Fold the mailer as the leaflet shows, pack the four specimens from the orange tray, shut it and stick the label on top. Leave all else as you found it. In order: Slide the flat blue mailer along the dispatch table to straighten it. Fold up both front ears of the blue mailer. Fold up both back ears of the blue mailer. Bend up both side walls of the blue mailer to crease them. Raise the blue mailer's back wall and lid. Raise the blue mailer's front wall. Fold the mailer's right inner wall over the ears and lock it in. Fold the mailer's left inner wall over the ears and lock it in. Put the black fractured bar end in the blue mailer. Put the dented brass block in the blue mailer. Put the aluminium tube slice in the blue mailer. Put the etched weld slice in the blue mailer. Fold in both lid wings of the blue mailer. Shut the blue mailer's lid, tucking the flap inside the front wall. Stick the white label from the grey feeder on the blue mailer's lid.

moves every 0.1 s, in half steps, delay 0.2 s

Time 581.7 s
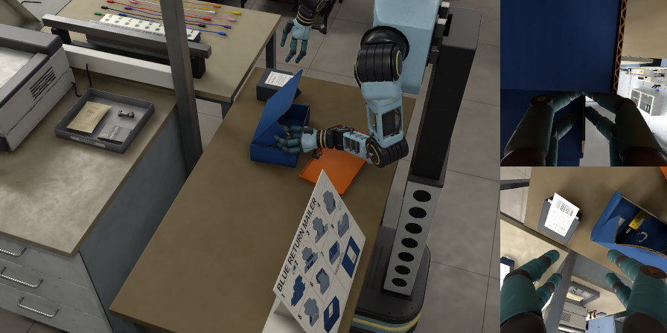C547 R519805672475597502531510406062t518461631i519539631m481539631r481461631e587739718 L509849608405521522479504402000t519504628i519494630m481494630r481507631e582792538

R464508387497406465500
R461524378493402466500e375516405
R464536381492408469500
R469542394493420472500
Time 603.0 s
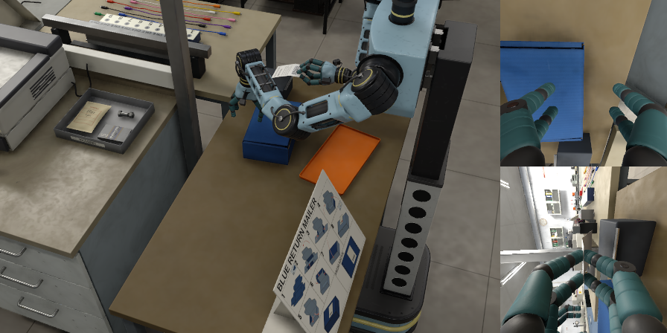C547 R532842693407509535508600497000t519495630i519505630m481505630r481495630e601776715 L483839632495600501403494524075t519546631i519455631m481455631r481546631e519788562

R462448375495490481500 L500492560
R460456365494490479500e453516484 L502492559500502500500
R458470362494490479500e436530469 L504492554
R459484357494490479500e424542455 L506494547
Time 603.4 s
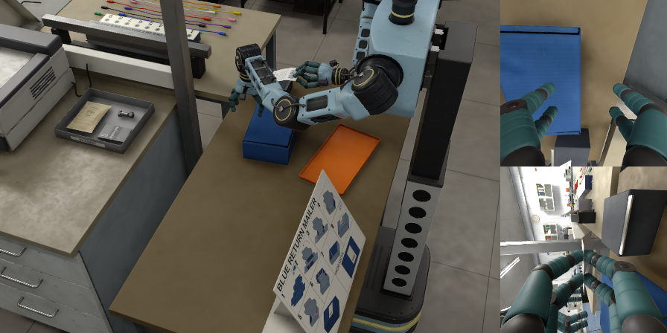C547 R525835673407520530519598494000t519495630i519505630m481505630r481495630e597777714 L483838642495600501403495524075t519546631i519455631m481455631r481546631e520784571

R460492355494490479500e422548445 L506496538
R463496362494490479500e426546437 L507496529
R471498389494492479500 L507498519
R481504424495494481500 L508498510
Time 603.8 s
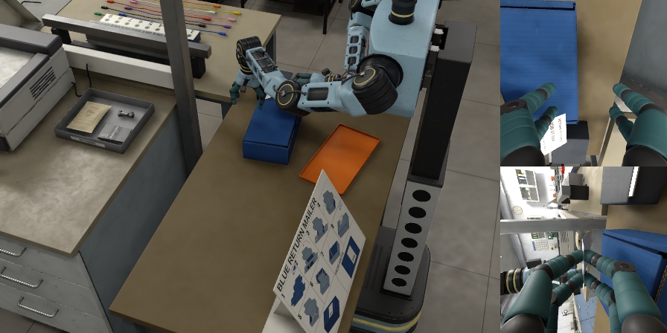C547 R518834650409533525532594492000t519495630i519505630m481505630r481495630e584785706 L484838649495600501403495525075t519546631i519455631m481455631r481546631e522779579

R489520457495498481500 L513504501
R494538479495498481500 L521510498
R496546491494500474500 L528516493
R499546496492500469500 L529520491
